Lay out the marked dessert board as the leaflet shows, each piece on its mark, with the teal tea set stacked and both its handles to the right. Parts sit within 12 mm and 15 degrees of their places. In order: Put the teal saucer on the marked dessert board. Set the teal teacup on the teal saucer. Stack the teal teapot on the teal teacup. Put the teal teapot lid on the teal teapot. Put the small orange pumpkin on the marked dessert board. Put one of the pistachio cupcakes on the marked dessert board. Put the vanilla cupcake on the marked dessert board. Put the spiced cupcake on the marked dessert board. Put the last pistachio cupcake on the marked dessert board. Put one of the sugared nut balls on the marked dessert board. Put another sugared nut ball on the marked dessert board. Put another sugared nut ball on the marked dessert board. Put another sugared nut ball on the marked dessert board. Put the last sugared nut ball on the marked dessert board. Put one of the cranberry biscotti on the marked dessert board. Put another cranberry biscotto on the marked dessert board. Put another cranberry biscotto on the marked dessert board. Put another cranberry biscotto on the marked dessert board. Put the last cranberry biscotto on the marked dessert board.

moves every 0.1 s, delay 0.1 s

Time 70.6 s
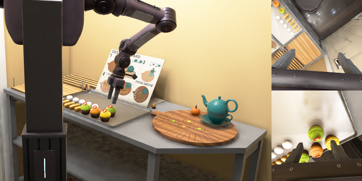C517 R478646680477597491537500407070e538535644 L350523709500600500401500483110e332455634

R499529498
R499525499501500500497
R499519499
R500512499
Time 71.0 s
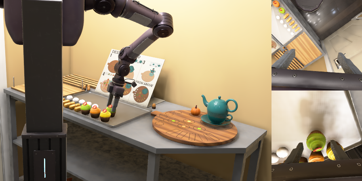C517 R478656680477597491537500407070e534542646 L350523709500600500401500483110e332455634

R500506498500500500497
R500502498
R499500499500500500497
hold
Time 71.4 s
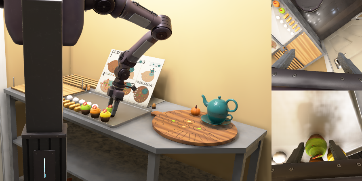C517 R478661680477597491537500407064e533544646 L350522709500600500401500483110e332455634

R499499499500500499497
hold
R499499499500500500497
hold
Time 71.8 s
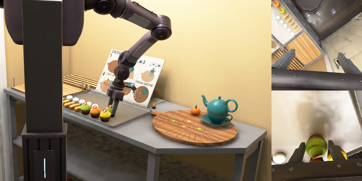C517 R478661680478597491537500407058e533544647 L350523709500600500401500483110e332455634

R500499499501500500497
hold
R499499499500500500497
hold
